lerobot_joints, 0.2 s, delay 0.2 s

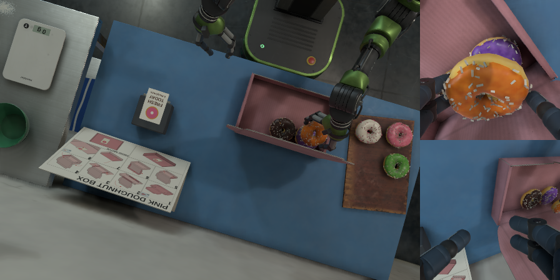R joints 21 -3 135 -7 -103 -111, 456 -301 232, 38 40 -83, -17 92 36, 43, tips 0 -30 145, 12 29 147, -12 30 146. L joints -17 11 97 -28 -75 -115, 600 94 110, 19 -20 -96, 74 67 0, 80, tips 0 48 146, 12 -49 147, -12 -48 147. Torso joints 679. Base. Camera 768 -239 1377, -3 -1 -100, -29 96 0
{"right_j1.pos": 20.9, "right_j2.pos": -3.5, "right_j3.pos": 135.4, "right_j4.pos": -6.9, "right_j5.pos": -103.0, "right_j6.pos": -110.7, "right_grip.pos": 34, "right_thumb_x.pos": 0.0, "right_thumb_y.pos": -30.3, "right_thumb_z.pos": 145.1, "right_index_x.pos": 11.5, "right_index_y.pos": 29.4, "right_index_z.pos": 146.7, "right_middle_x.pos": -11.5, "right_middle_y.pos": 29.5, "right_middle_z.pos": 146.4, "left_j1.pos": -17.1, "left_j2.pos": 10.5, "left_j3.pos": 97.0, "left_j4.pos": -27.9, "left_j5.pos": -74.8, "left_j6.pos": -115.3, "left_grip.pos": 63, "left_thumb_x.pos": 0.0, "left_thumb_y.pos": 48.5, "left_thumb_z.pos": 145.5, "left_index_x.pos": 11.5, "left_index_y.pos": -48.7, "left_index_z.pos": 146.7, "left_middle_x.pos": -11.5, "left_middle_y.pos": -48.4, "left_middle_z.pos": 146.7, "t1.pos": 678.6, "forward.pos": 0.0, "left.pos": 0.0, "turn_left.pos": 0.0}

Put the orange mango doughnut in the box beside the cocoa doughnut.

{"right_j1.pos": 21.0, "right_j2.pos": -3.6, "right_j3.pos": 135.5, "right_j4.pos": -6.8, "right_j5.pos": -102.9, "right_j6.pos": -110.7, "right_grip.pos": 34, "right_thumb_x.pos": 0.0, "right_thumb_y.pos": -30.6, "right_thumb_z.pos": 145.2, "right_index_x.pos": 11.5, "right_index_y.pos": 29.5, "right_index_z.pos": 146.7, "right_middle_x.pos": -11.5, "right_middle_y.pos": 29.5, "right_middle_z.pos": 146.5, "left_j1.pos": -31.8, "left_j2.pos": 20.2, "left_j3.pos": 83.7, "left_j4.pos": -34.9, "left_j5.pos": -79.0, "left_j6.pos": -100.9, "left_grip.pos": 52, "left_thumb_x.pos": 0.0, "left_thumb_y.pos": 46.5, "left_thumb_z.pos": 145.6, "left_index_x.pos": 11.5, "left_index_y.pos": -46.4, "left_index_z.pos": 146.8, "left_middle_x.pos": -11.5, "left_middle_y.pos": -47.3, "left_middle_z.pos": 146.8, "t1.pos": 678.6, "forward.pos": 0.0, "left.pos": 0.0, "turn_left.pos": 0.0}
